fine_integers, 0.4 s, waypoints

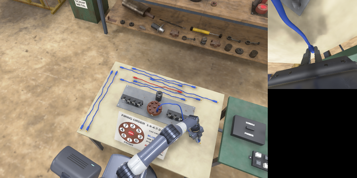R 502 -403 44, -30 -46 -84, 85 -53 -1, 15. Base. Camera -7 -110 1529, 44 21 -87, 38 -93 -3
50181,-40320,4353,24261,13456,-7298,1535,0,0,0

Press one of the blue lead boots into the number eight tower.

53344,-37024,8366,27364,14086,-1967,30,-5,-5,0
